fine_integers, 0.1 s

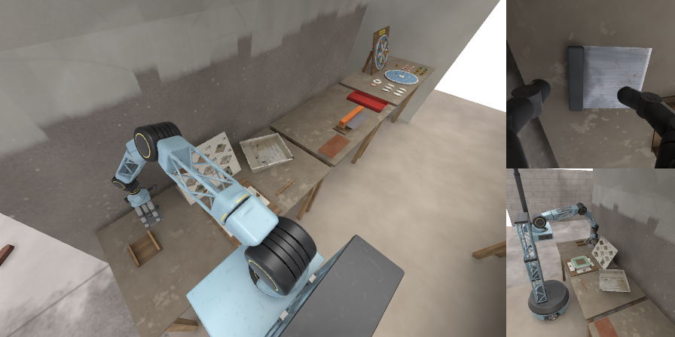R 823 223 52, -5 1 -100, -99 16 5, 77, tips 0 -59 176, 30 124 157, 0 41 172, -30 124 157. Base. Head -43 50. Camera -3 151 1081, 47 -44 -77, -68 -73 0
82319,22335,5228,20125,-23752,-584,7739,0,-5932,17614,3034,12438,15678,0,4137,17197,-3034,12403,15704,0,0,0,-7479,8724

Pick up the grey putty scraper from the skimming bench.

82332,22348,5105,20123,-23753,-589,6096,0,-5033,17614,3034,12466,15653,0,3136,15997,-3034,12399,15692,2,0,1,-7472,8724
